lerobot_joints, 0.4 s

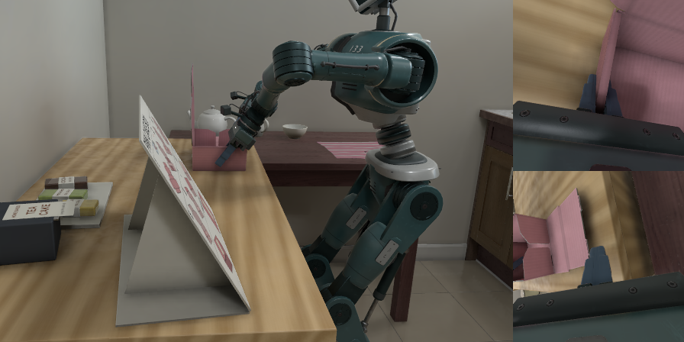R joints 80 94 -107 111 116 -24 3, 430 -373 34, 58 45 -68, 0 -83 -55, 0. L joints 96 20 -118 110 46 -67 107, 493 43 31, 59 -4 -80, 0 -100 5, 9. Torso joints 385. Base. Camera 552 1415 405, -12 -95 -28, -99 11 3
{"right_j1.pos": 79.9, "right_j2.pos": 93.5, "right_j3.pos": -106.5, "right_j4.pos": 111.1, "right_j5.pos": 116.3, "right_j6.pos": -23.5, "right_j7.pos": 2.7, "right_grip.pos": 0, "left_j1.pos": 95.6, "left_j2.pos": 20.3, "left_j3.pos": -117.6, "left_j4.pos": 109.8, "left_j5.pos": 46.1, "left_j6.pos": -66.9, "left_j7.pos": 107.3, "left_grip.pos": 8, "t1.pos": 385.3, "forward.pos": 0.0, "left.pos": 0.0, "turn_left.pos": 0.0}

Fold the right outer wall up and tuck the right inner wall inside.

{"right_j1.pos": 78.3, "right_j2.pos": 89.7, "right_j3.pos": -108.3, "right_j4.pos": 109.9, "right_j5.pos": 116.8, "right_j6.pos": -19.0, "right_j7.pos": 3.3, "right_grip.pos": 0, "left_j1.pos": 95.3, "left_j2.pos": 21.9, "left_j3.pos": -117.9, "left_j4.pos": 110.5, "left_j5.pos": 44.7, "left_j6.pos": -64.5, "left_j7.pos": 108.5, "left_grip.pos": 0, "t1.pos": 385.0, "forward.pos": 0.0, "left.pos": 0.0, "turn_left.pos": 0.0}
